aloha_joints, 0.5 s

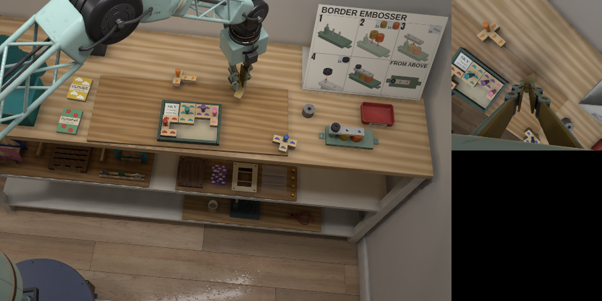R joints 59 64 65 0 50 -78, 549 -857 109, 1 -1 -100, 33 -94 2, 15. Torso joints 284. Base. Camera -320 -619 1375, 44 -11 -89, -14 -99 5
[1.025, 1.116, 1.136, -0.004, 0.875, -1.364, 0.08, 0.284, 0.000, 0.000, 0.000]

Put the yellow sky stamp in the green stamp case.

[1.038, 1.040, 1.272, -0.003, 0.830, -0.657, 0.05, 0.284, 0.000, 0.000, 0.000]
